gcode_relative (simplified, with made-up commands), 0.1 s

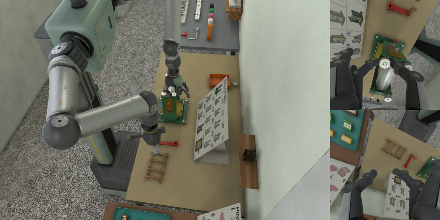R 392 -369 326, 0 0 -100, -46 89 0, 36, tips 0 -28 145, 23 102 129, 0 26 147, -23 102 129. L 427 18 251, 0 0 -100, -97 -23 0, 21, tips 0 20 144, 23 -78 145, 0 -18 146, -23 -78 145. Base. Camera 570 -894 1277, -13 61 -78, 99 16 -5

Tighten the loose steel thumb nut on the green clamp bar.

T2 G91 G1 X-0.4 Y0.9 Z0.4 A0.0 B0.0 C0.5 S5.5
T2 M100 (thumb) 0.0 5.3 2.1
T2 M100 (middle) 0.0 -8.1 4.0
